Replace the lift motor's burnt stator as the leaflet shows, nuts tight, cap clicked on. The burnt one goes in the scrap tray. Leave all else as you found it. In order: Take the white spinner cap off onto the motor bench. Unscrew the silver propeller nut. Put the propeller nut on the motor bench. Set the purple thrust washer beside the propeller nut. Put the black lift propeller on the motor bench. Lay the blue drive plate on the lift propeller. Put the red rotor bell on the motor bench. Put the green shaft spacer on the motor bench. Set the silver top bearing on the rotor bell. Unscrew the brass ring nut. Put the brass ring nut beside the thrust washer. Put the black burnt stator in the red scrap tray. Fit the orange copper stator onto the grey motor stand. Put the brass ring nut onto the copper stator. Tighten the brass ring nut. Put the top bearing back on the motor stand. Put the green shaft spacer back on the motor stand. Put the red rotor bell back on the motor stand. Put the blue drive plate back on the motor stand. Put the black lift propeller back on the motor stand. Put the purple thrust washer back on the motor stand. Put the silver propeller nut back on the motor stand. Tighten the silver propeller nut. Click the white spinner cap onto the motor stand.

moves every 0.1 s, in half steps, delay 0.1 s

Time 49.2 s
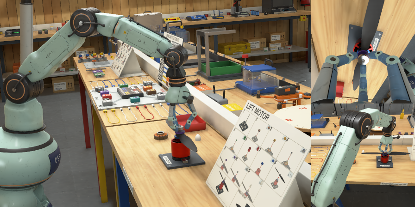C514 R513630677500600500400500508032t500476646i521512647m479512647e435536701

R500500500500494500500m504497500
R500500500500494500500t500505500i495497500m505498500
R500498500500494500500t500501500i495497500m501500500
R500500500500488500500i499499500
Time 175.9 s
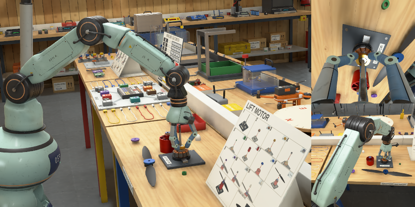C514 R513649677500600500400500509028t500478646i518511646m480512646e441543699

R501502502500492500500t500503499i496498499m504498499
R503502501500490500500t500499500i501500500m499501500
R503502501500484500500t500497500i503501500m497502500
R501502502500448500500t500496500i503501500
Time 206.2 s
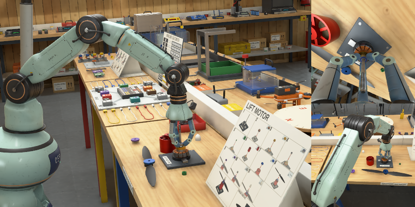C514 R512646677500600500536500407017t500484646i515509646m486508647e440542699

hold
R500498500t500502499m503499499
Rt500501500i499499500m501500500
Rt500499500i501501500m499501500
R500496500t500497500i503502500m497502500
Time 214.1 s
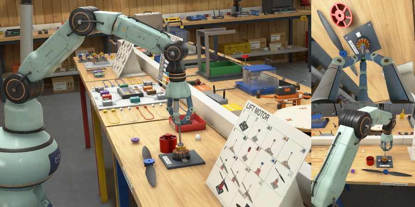C514 R513626677500600500571500430011t500487646i513506647m488507646e434535701

R500502500
hold
hold
R500524500
R500548500
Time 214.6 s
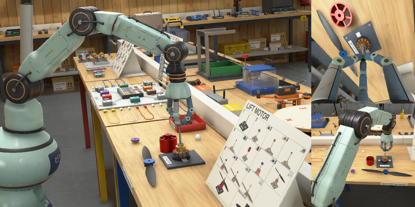C514 R512629677500600500571500430011t500487646i513506647m488507646e435535701

R500562500i494497497m506495497
R500562500
R500554500
R500540500
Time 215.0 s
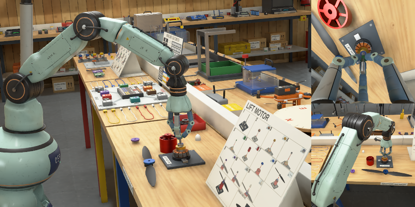C514 R513642677500600500571500430011t500487646i512507646m488506647e439540700

R500520500
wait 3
Rt500503499i497499499m503498499
Rt500501500i499500500m501500500
R500500500t500498500i502501500m498501500
R500496500t500496500i504502500m496502500
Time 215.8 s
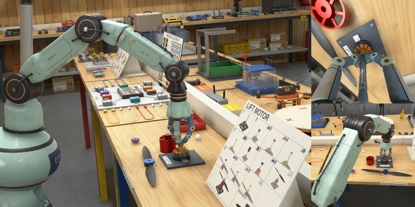C514 R513644677500600500571500430013t500486647i513507647m487507647e439541700

R500478500t500489499i510505499m490506499
R500456500t500477500i519511500m481512500
R500432500t500469500i527516500m473516500
R500418500t500474500i523514500m476514500
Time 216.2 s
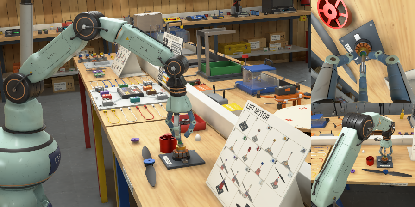C514 R513635677500600500571500430052t500465647i529516647m471517647e437537700

R500420500i515509500
R499434504
R491462526500496500500t500498500
R482488550500492500500
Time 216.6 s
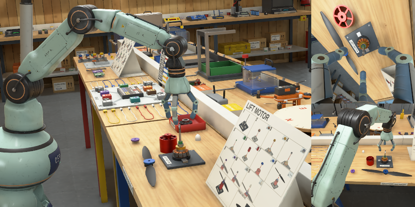C514 R512621680500600500572500431085t500450647i544525647m456525647e432532703

R478496559500490500500
R476500564500490500500
R473512569500490500500
R471526576501488502500
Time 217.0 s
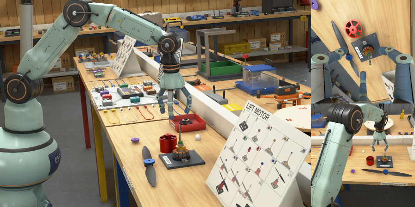C514 R507622694501600500577499437085t500449647i544525647m456525647e428526709

R475546568501488502500
R481564552500488500500
R487566533500488500500
R493562517502490499500
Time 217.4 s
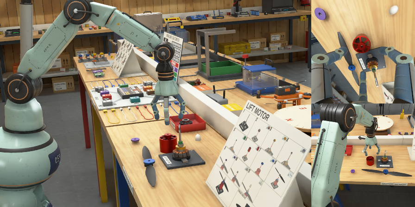C514 R502634705500600499583499444085t500449647i544525647m456525647e429526714

R498548507502494499500
R499532503500496500500
hold
R500504500
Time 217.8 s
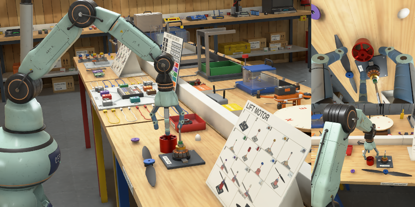C514 R502641707500600500585500447085t500449647i544525647m456525647e431529714

hold
hold
R500514500
R500528500
R500538500
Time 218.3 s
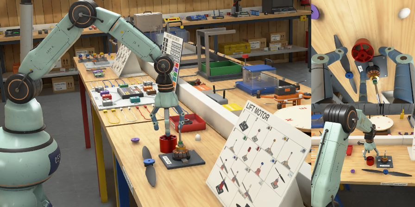C514 R502643706500600500585500447085t500449647i544525647m456525647e433530714

R500538500
R500530500
R500520500
R500510500
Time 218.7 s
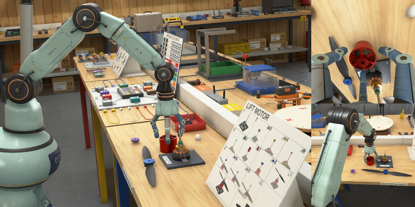C514 R502650706500600500585500447085t500449647i544525647m456525647e435533713

hold
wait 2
Rt500505500i496498500m504498500
hold
Rt500505500i496498500m504498500
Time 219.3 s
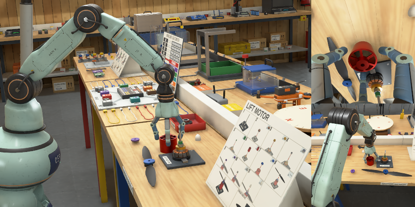C514 R502651706500600500585500447082t500451647i543524647m457525647e436533713

Rt500505500i496498500m504498500
Rt500505500i496498500m504498500
Rt500505500i496498500m504498500
Rt500505500i496497500m504497500
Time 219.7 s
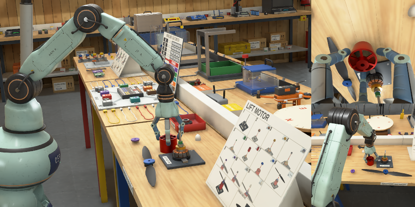C514 R502651706500600500585500447070t500458647i538522647m462522647e436533713

Rt500500499i496497500m504497500
Rt500499500i496497500m504497500
Ri500500499m504498500
Rt500507499i492496498m507496498
Rt500514497i484492496m515492496
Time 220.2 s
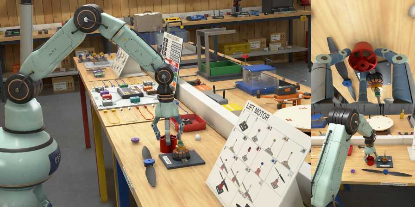C514 R502651706500600500585500447066t500458647i536520647m465520647e436533713

Rt500519495i477487493m522488493
hold
Ri479487493
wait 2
R500474500
R499446498
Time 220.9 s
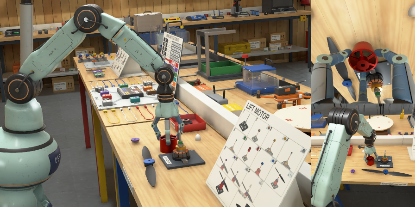C514 R502652706500600500585500447062t500460646i534520646m466519646e436533713

R501418496500496500500
R503402495500490500500
R505394490501488502500
R507394481501490502500
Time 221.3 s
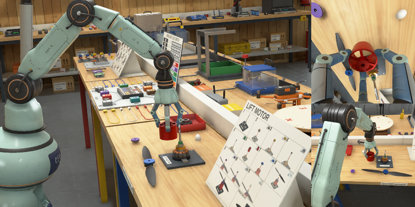C514 R502632705501600500587499451062t500460646i534520646m467519646e427525714

R511400467500490500500
R517410455500490500500
R525428433501490502500
R533454417501488502500
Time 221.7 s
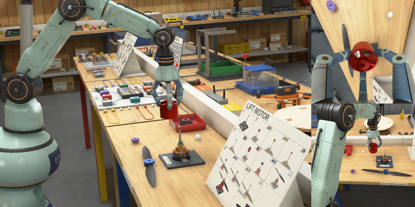C514 R505611697501600500591499458062t500460646i534520646m467519646e424523710

R537484405500488500500
R534512408500490500500
R520542443500494500500
R507564481
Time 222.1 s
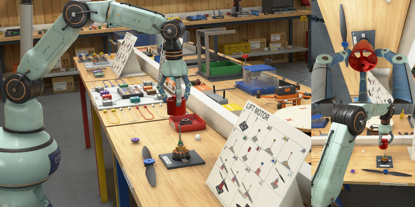C514 R512610678500600501594501465062t500460646i534520646m467519646e431531702

R500570500
R499566503
R501554502
R500538500
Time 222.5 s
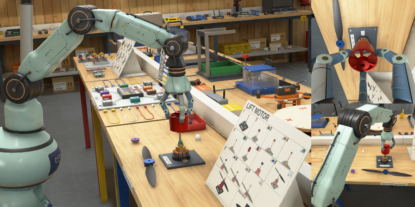C514 R512625677500600501594500466062t500460646i534520646m467519646e434535701

R500518500
R498506501
hold
hold
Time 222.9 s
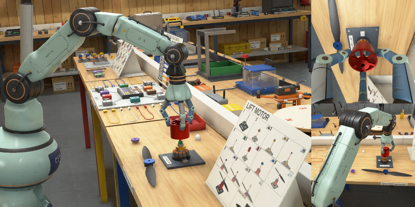C514 R513628677500600500594500466062t500460646i534520646m467519646e435535701

R500500500
R502502499
R502506499
R500506500
R498506501
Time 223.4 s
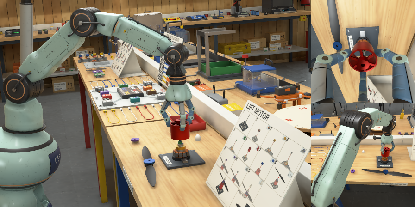C514 R513629677500600500594500466062t500460646i534520646m467519646e435536701

R500506500
R500504500
hold
hold
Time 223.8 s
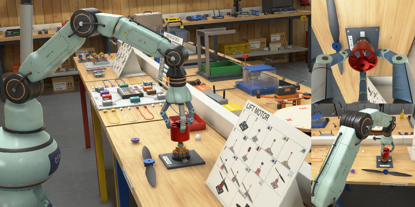C514 R513630677500600500594500466062t500460646i534519646m467519646e436536700

R500520500
R500542500
R500554500
R500552500
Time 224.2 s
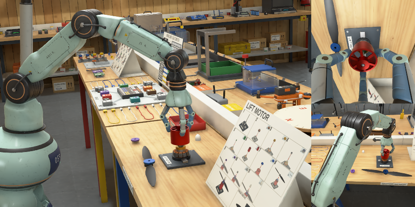C514 R513635677500600500594500466062t500460646i534519646m467519646e437538700

R500546500
R500532500
R500516500
hold
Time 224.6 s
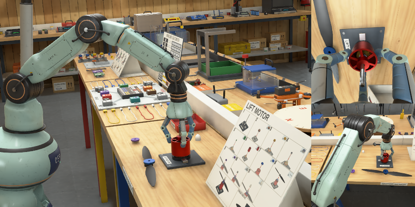C514 R513645677500600500594500466062t500460646i534519646m467519646e440542699

R500502500
hold
Rt500513497i484491495m516492495
R500500500t500504499i494497499m505497499
Rt500499500i501500500m499500500
R500498500t500497500i503501500m497501500
R500494500t500495500i504502500m496502500
R500474500t500494500i505503500m494504500
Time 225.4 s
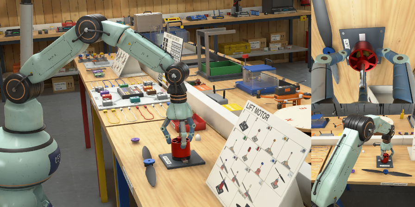C514 R513645677500600500594500466067t500458646i537521646m464520646e440542699

R500448500t500496500
R500422500i502502500m497502500
R500408500
R500414500
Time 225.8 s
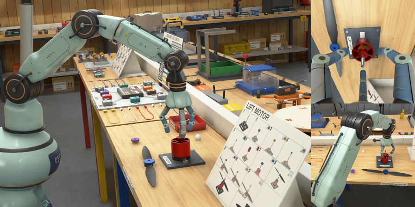C514 R513632677500600500594500466077t500453646i540523646m460523646e437537700

R495438497498498501500
R468468491498488501500
R438494484500478500500
R422504478502474499500
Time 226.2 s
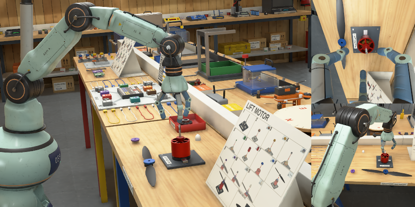C514 R506621675501600499597499474077t500453646i540523646m460523646e428528701

R420508479501472502500
R423530480501470502500
R430558482501468502500
R447580485501468502500
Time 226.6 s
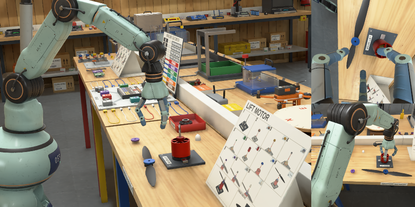C514 R489628671501600500600499497077t500453646i540523646m460523646e420521700

R465590490500470500500
R480590496498470501500
R491578499498472501500
R496556499500482500500
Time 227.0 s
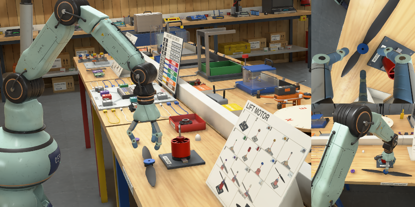C514 R484647669500600500598500519077t500453646i540523646m460523646e425526697

R497538499
R500518500
hold
R500500500
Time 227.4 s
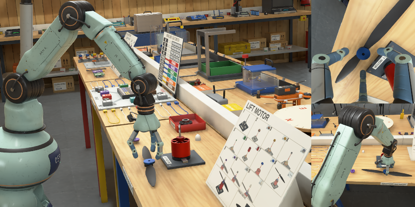C514 R484652669500600500598500522077t500453646i540523646m460523646e427529696

hold
R500504500t500506500i495497500m505497500
R500516500t500502500i497498500m503498500
R501528502t500510499i488493498m512493498
R501530502t500505500i496498500m504498500
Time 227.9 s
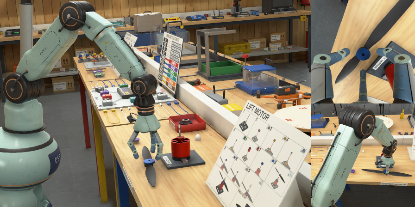C514 R483654669500600500598500522070t500457646i537522646m463521646e429531695

R500524500i496498500m504498500
Ri500500501m501500501
R500504500t500509498i488493497m512493497
R500500500t500502500i499499500m501499500
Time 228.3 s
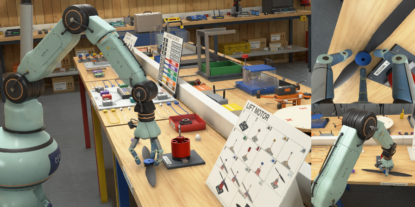C514 R484658669500600500598500522059t500462646i532519646m468518646e430532695

Rt500508499i491494498m509495498
Rt500502502i499499502m501499502
Rt500503501m502499501
Rt500503501i498499502m502499502
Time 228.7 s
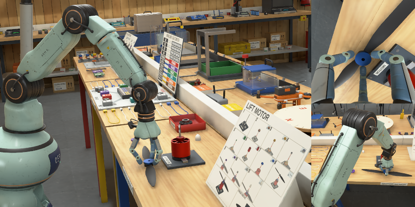C514 R484658669500600500598500522043t500469646i525514645m475514645e430532695

Rt500505500i496498500m503498500
Rt500505500m504498500
Rt500505500i495497500m505498500
Rt500501500i498499500m501499500
